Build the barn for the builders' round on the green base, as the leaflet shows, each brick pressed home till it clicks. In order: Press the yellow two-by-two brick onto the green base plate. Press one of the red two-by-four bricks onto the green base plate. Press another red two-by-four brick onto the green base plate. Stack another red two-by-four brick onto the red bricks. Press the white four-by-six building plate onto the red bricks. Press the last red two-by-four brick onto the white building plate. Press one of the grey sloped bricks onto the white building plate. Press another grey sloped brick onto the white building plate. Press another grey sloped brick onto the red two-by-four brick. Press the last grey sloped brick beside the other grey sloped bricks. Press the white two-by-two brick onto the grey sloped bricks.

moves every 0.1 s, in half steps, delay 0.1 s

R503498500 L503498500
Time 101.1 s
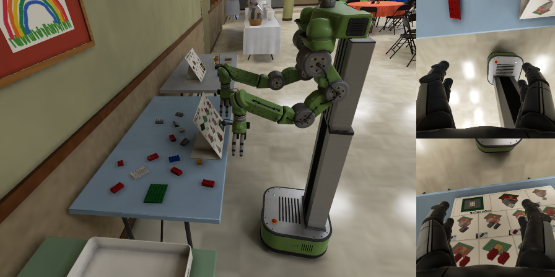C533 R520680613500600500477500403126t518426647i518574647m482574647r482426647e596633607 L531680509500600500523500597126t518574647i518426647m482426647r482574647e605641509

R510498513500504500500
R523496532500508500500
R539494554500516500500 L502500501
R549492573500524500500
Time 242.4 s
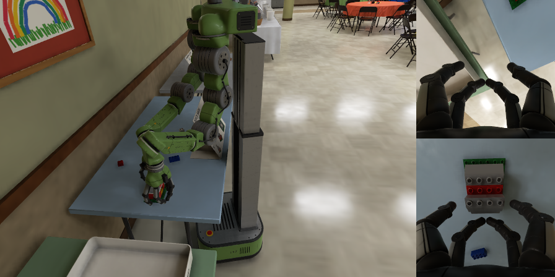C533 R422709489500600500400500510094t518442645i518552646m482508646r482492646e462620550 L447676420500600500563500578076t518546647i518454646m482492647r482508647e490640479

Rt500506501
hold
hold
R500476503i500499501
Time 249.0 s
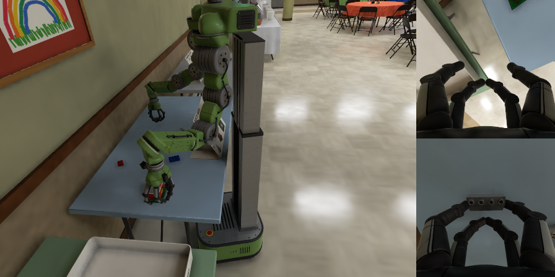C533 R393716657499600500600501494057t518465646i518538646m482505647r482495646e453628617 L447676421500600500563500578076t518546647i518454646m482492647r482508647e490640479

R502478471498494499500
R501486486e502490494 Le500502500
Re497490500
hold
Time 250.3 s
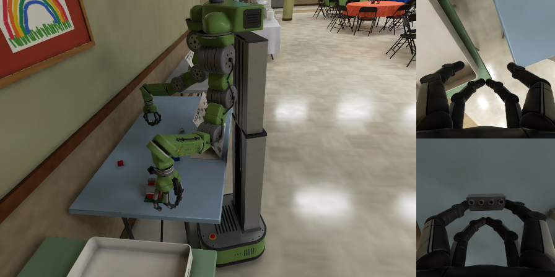C533 R388713636500600499600500506057t518465646i518538646m482505647r482495646e455627601 L461675410500600499556501583076t518546647i518454646m482492647r482508647e500640470

R507494495502500501500 B477548569
B476549571
B476547570
B478544565
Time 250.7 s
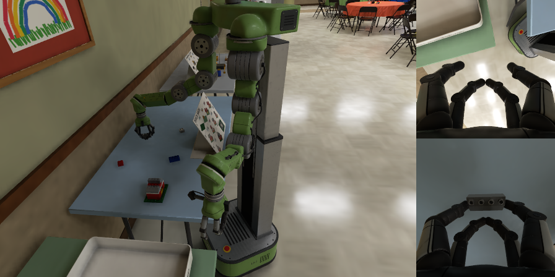C533 R387712587500600500597500526057t518465646i518538646m482505647r482495646e459627569 L505676381500600500538500592076t518546647i518454646m482492647r482508647e530640450

B481539557
B485532547
B489524535
B494514520
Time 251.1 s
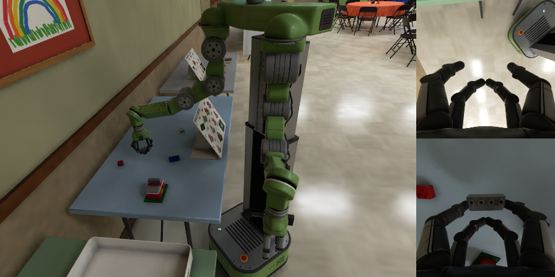C533 R393712548500600500590500543057t518465646i518538646m482505647r482495646e466627543 L545676366499600500521500598076t518546647i518454646m482492647r482508647e557640438

hold
hold
hold
hold
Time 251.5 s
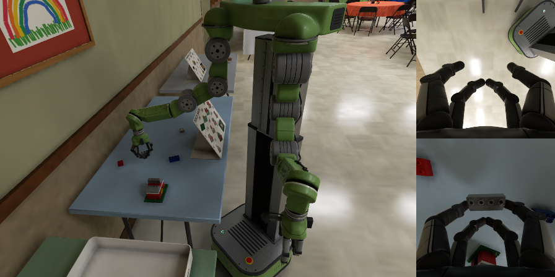C533 R395712541500600500589500546057t518465646i518538646m482505647r482495646e468627538 L553676364499600500518500598076t518546647i518454646m482492647r482508647e563640436

hold
hold
R514490476500504500500
R520486452500508500500
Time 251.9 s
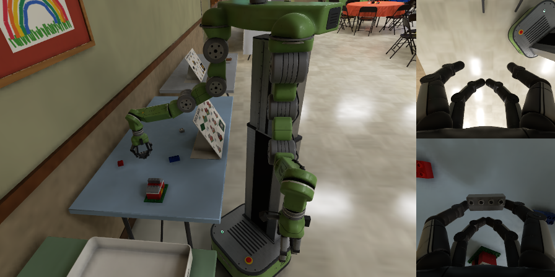C533 R395712541500600500589500546057t518465646i518538646m482505647r482495646e469627538 L553676365500600500518500598076t518546647i518454646m482492647r482508647e563640436

R527482432500512500500
R531476417500516500500
R537472402500522500500
R541470394500526500500
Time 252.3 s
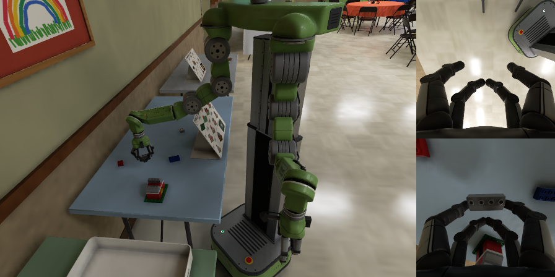C533 R400708527500600500593500538057t518465646i518538646m482505647r482495646e475629533 L553676364500600500518500598076t518546647i518454646m482492647r482508647e563640436

R543470391498528499500
R543470391498530499500
R542472393498528499500
R541472394498528499500
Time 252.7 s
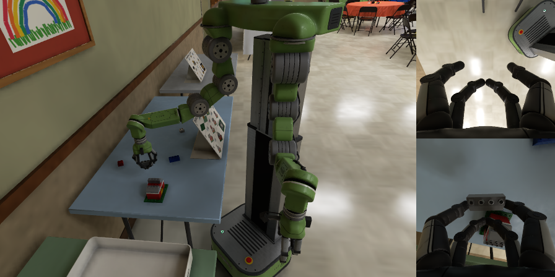C533 R409701503499600501599501517057t518465646i518538646m482505647r482495646e482629527 L553676364500600500518500598076t518546647i518454646m482492647r482508647e563640436

R540476399498526499500
R537482406498522499500
R531494420497516500500
R524506438497512500500
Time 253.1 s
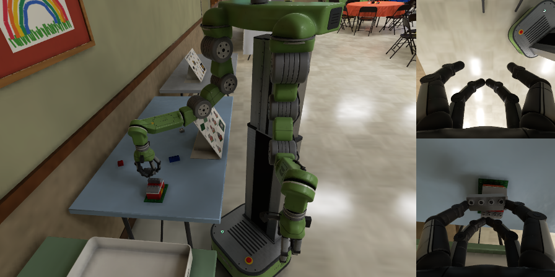C533 R418696480499600501600501498057t518465646i518538646m482505647r482495646e483629520 L553676364500600500518500598076t518546647i518454646m482492647r482508647e563640436

R516518461498510499500
R508526483498506499500
R502518497
hold
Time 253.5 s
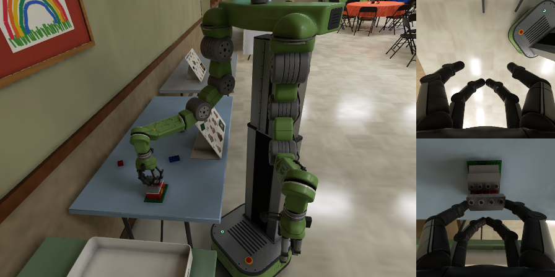C533 R421700470499600501600501490057t518465646i518538646m482505647r482495646e483630517 L553676364500600500518500598076t518546647i518454646m482492647r482508647e563640436

hold
R500498503
hold
hold
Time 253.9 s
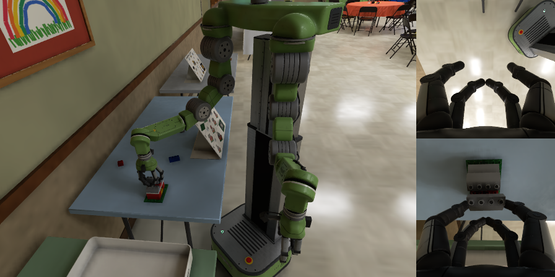C533 R421701470499600500600501490057t518465646i518538646m482505647r482495646e483630517 L553676364500600500518500598076t518546647i518454646m482492647r482508647e563640436

hold
R499500504
hold
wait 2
R498502503
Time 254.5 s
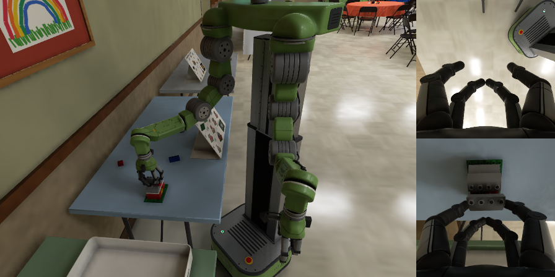C533 R421701471499600500600501490057t518465646i518538646m482505647r482495646e483630517 L553676364500600500518500598076t518546647i518454646m482492647r482508647e563640436

R498508503500502500500
R498514503
R500518503
R501518506
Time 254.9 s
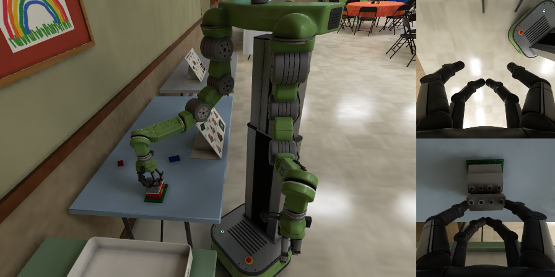C533 R420703471500600500599500489057t518465646i518538646m482505647r482495646e482630516 L553676364500600500518500598076t518546647i518454646m482492647r482508647e563640436

R502514507
R502510504
R500508503
R502508501
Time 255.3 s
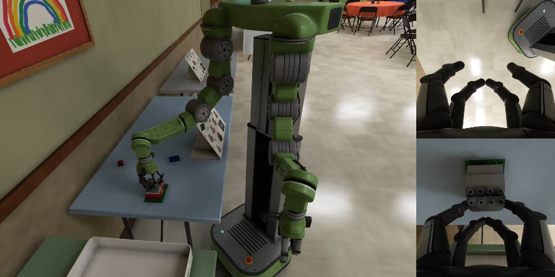C533 R420707471500600500599501490057t518465646i518538646m482505647r482495646e482631517 L553676364500600500518500598076t518546647i518454646m482492647r482508647e563640436

R502510501
R503514502
R506520505
R506526505
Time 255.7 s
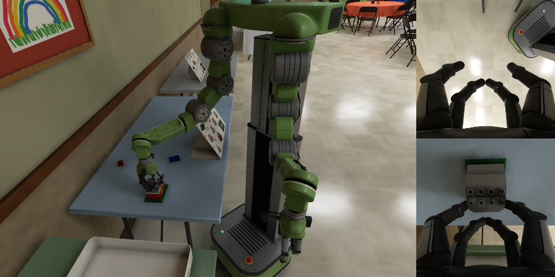C533 R420708471499600500599501490057t518465646i518538646m482505647r482495646e482632516 L553676364499600500518500598076t518546647i518454646m482492647r482508647e563640436

R508530506
R508530509
R507524508
R505512507
R502502504
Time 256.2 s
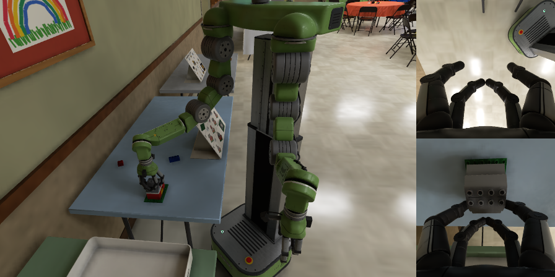C533 R420709471498600501599502490057t518465646i518538645m482505647r482495646e482632516 L553676364499600500518500598076t518546647i518454646m482492647r482508647e563640436

R502500504
hold
hold
hold
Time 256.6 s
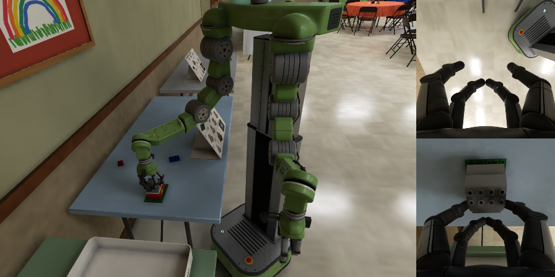C533 R420708471499600501599501490057t518465646i518538646m482505647r482495646e482632516 L553676364500600500518500598076t518546647i518454646m482492647r482508647e563640436

R503502502t500503499i500486498m500484491r500515491
Rt500483500i500514500m500503500r500497500
Rt500477499
Rt500478498i500514500
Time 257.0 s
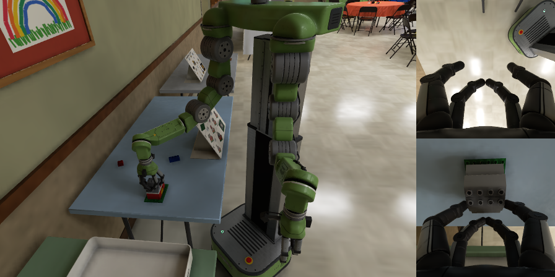C533 R421708471499600501599501489062t518461646i518538646m482506647r482494646e482632516 L553676364499600500518500598076t518546647i518454646m482492647r482508647e563640436

Rt500499500i500505500m500501500
Rt500509501i500498500
Rt500511502i500495501
Rt500506501
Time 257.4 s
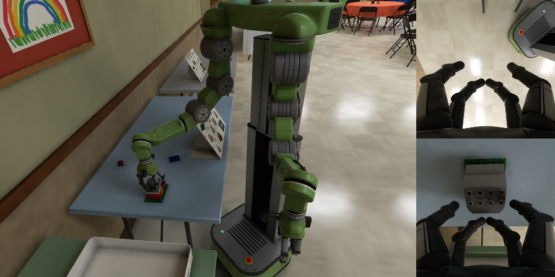C533 R421709471500600500599501490087t518448646i518551646m482508647r482492646e482632517 L553676364500600500518500598076t518546647i518454646m482492647r482508647e563640436

hold
hold
R499474504e502488501
R500450513e505482507 Le500500500
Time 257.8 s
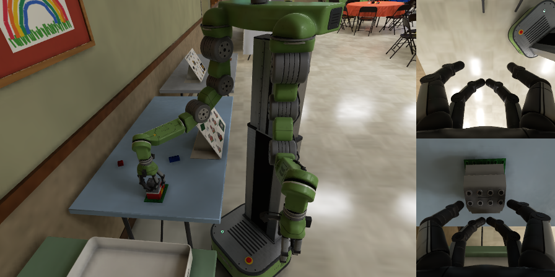C533 R421709471499600500599501490077t518454647i518546647m482508647r482492646e482632517 L553676364500600500518500598076t518546647i518454646m482492647r482508647e563640436

R498444542500504500500
R497452574500510500500
R494472600500514500500
R490494618501516498500
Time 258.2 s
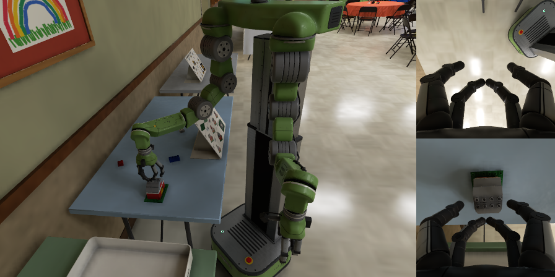C533 R420698480499600500599501486077t518454647i518546647m482508647r482492646e486630522 L553676364500600500518500598076t518546647i518454646m482492647r482508647e563640436

R489510622501518498500
R489516622501520498500
R491516623501522498500
R490516625502522501500
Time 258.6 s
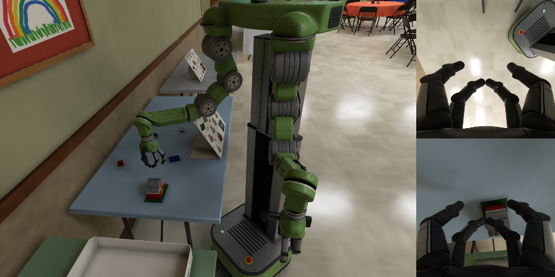C533 R418698506500600500596500473077t518454647i518546647m482508647r482492646e491631530 L553676364499600500518500598076t518546647i518454646m482492647r482508647e563640436

R493518625502522501500
R493518625503524500500
R491516623503526500500
R489516622502526501500
